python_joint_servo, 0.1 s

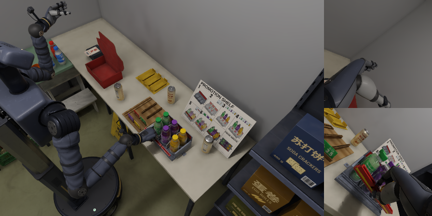R joints -28 21 15 123 0 -41 12, 416 -414 98, 33 -30 -89, 92 -9 38, 1, tips 16 34 124, 16 55 125, 7 45 62, -10 43 56, -22 42 51. L joints 40 24 9 134 8 -85 103, 546 331 606, 92 -40 5, -40 -92 -1, 96, tips 15 12 123, 21 -106 124, 4 -106 125, -13 -107 122, -28 -104 102. Torso joints 822. Base. Camera -70 -867 1272, 47 38 -80, 62 -78 -1
right.servo_j([-0.491, 0.358, 0.268, 2.138, 0.005, -0.710, 0.216])
right.gripper.move(0.001)
right.move_thumb(0.016, 0.034, 0.124)
right.move_index(0.016, 0.055, 0.125)
right.move_middle(0.007, 0.045, 0.062)
right.move_ring(-0.010, 0.043, 0.056)
right.move_little(-0.022, 0.042, 0.051)
left.servo_j([0.706, 0.416, 0.156, 2.347, 0.147, -1.481, 1.795])
left.gripper.move(0.096)
left.move_thumb(0.015, 0.012, 0.123)
left.move_index(0.021, -0.106, 0.124)
left.move_middle(0.004, -0.106, 0.125)
left.move_ring(-0.013, -0.107, 0.122)
left.move_little(-0.028, -0.104, 0.102)
torso.move(0.822)
base.move(0.000, 0.000, 0.000)

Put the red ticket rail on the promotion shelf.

right.servo_j([-0.470, 0.365, 0.263, 2.124, 0.007, -0.716, 0.215])
right.gripper.move(0.000)
right.move_thumb(0.017, 0.052, 0.118)
right.move_index(0.019, 0.039, 0.119)
right.move_middle(0.007, 0.045, 0.063)
